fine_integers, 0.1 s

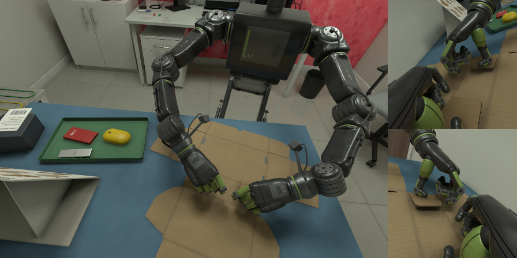R 642 -38 820, 2 43 -90, 62 70 34, 27, tips 16 18 106, 16 77 107, 6 43 74, -10 40 66, -21 39 60. L 648 49 819, -2 -42 -91, -56 76 -34, 27, tips 16 -18 106, 16 -76 107, 6 -43 74, -10 -40 66, -21 -39 60. Base. Camera 932 -33 1367, -66 -19 -73, -32 95 4
64240,-3765,82019,-9772,-27778,-6321,2670,1613,1831,10628,1612,7666,10706,638,4338,7428,-968,4041,6584,-2128,3921,5992,64754,4872,81890,8552,-28031,6090,2712,1606,-1779,10635,1612,-7646,10725,613,-4336,7403,-967,-4027,6581,-2136,-3898,5967,0,0,0

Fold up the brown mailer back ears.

64174,-4460,82368,-9404,-28175,-6254,2741,1653,1801,10652,1594,7666,10699,640,4330,7426,-973,4061,6630,-2110,3923,6004,64784,5167,82534,8174,-28448,6014,2740,1569,-1715,10640,1604,-7656,10728,615,-4341,7386,-969,-4028,6586,-2149,-3901,5968,11,-12,0
